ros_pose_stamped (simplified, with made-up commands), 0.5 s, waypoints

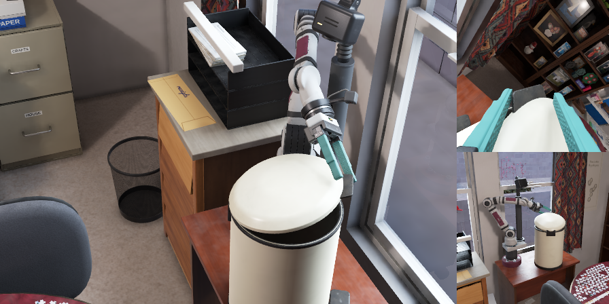R 63 320 331, 3 89 -45, 73 29 62, 58. Camera 696 1220 1224, -30 -73 -61, -93 37 1
pose: {position: {x: 0.0633, y: 0.3200, z: 0.3315}, orientation: {x: -0.345, y: -0.778, z: -0.486, w: 0.198}}
gripper: {position: 0.0584}

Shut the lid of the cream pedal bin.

pose: {position: {x: 0.0527, y: 0.3260, z: 0.2719}, orientation: {x: -0.312, y: -0.819, z: -0.448, w: 0.177}}
gripper: {position: 0.0583}
